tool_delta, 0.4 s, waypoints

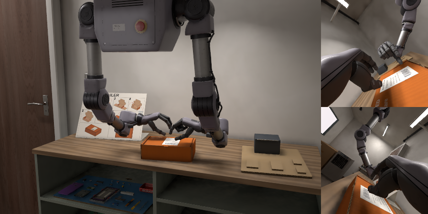R 64 378 1440, -74 65 18, -63 -76 16, 12, tips 15 27 124, 22 66 125, 5 43 74, -11 40 66, -27 37 59. L 28 374 1533, 74 66 -13, -65 75 11, 31, tips 16 -21 125, 22 -67 125, 5 -67 126, -13 -67 122, -32 -68 110. Base. Camera 498, 0 17 99, 100 1 0

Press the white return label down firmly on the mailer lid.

R494472427509497502512t500492500i501507500m500500500r500500500l500500500 L531536424491498497509t500502499i501493500m500493500r499493500l498492500 B500500500
